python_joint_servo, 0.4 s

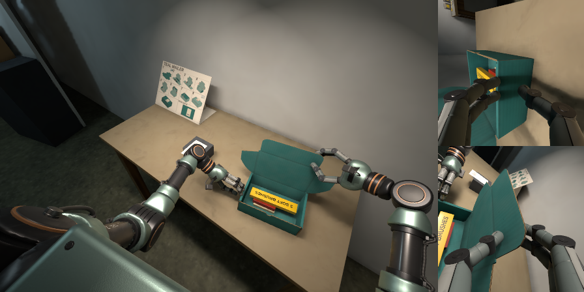R joints 22 7 92 65 -72 -12, 632 -91 272, 48 81 -34, 71 -14 69, 22, tips 0 -20 145, 12 19 147, -12 19 147. L joints 20 12 67 65 -92 -95, 520 144 71, 0 -81 -59, 1 59 -81, 25, tips 0 19 146, 12 -24 148, -12 -23 147. Torso joints 837. Base. Camera 123 37 751, 63 30 -71, 43 -90 0
right.servo_j([0.385, 0.125, 1.599, 1.134, -1.257, -0.217])
right.gripper.move(0.022)
right.move_thumb(0.000, -0.020, 0.145)
right.move_index(0.012, 0.019, 0.147)
right.move_middle(-0.012, 0.019, 0.147)
left.servo_j([0.351, 0.202, 1.171, 1.128, -1.606, -1.659])
left.gripper.move(0.025)
left.move_thumb(0.000, 0.019, 0.146)
left.move_index(0.012, -0.024, 0.148)
left.move_middle(-0.012, -0.023, 0.147)
torso.move(0.837)
base.move(0.000, 0.000, 0.000)

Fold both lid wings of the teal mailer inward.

right.servo_j([0.288, 0.147, 1.726, 1.145, -1.259, -0.769])
right.gripper.move(0.021)
right.move_thumb(0.000, -0.019, 0.146)
left.servo_j([0.354, 0.191, 1.147, 1.101, -1.594, -1.668])
left.gripper.move(0.012)
left.move_index(0.012, -0.014, 0.146)
left.move_middle(-0.012, -0.013, 0.146)
torso.move(0.836)
